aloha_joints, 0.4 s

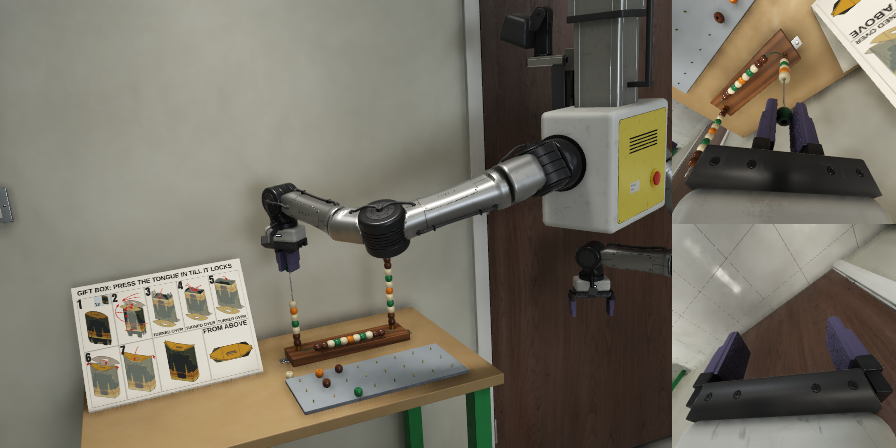R joints -41 4 -5 130 0 -89 58, 140 -220 721, 0 0 -100, 78 62 0, 94. L joints 61 59 -48 68 71 -99 -73, 558 564 1015, 0 -1 -100, 96 26 0, 19. Torso joints 374. Base. Camera -705 1537 1503, 72 -65 -24, -69 -72 -9
[1.061, 1.035, -0.837, 1.183, 1.232, -1.733, -1.277, 0.20, -0.720, 0.068, -0.088, 2.277, -0.003, -1.552, 1.011, 1.00, 0.374, 0.000, 0.000, 0.000]

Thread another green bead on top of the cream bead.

[1.033, 1.030, -0.839, 1.175, 1.228, -1.701, -1.280, 0.16, -0.720, 0.068, -0.088, 2.276, -0.003, -1.552, 1.011, 1.00, 0.374, 0.000, 0.000, 0.000]
